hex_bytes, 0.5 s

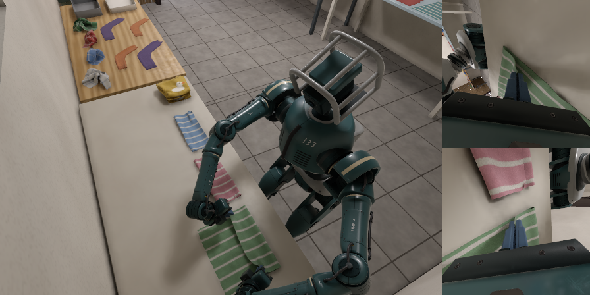R 45 989 476, 56 77 31, 69 -64 33, 2. L 149 988 262, 37 68 64, -67 67 -33, 2. Base. Camera 1879, 1 77 64, 100 -1 0

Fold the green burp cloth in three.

7FB7E0807800800800FFF80982281080C7FF7FCFFF800800800
